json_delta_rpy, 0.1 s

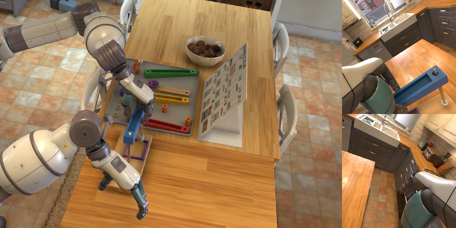R 778 -554 287, 0 0 -100, 87 -50 0, 119, tips 21 -14 152, 30 130 154, 6 130 155. L 790 -169 254, -1 -3 -100, -99 12 1, 16, tips 22 -31 153, 24 -78 155, 9 -55 79. Base. Camera 816 -1385 1345, 6 75 -65, 99 3 12

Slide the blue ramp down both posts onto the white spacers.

{"left": {"position": {"x": -0.3, "y": 0.4, "z": -2.0}, "rotation": {"roll": -0.6, "pitch": -0.1, "yaw": 0.0}, "grip": 0.01}}
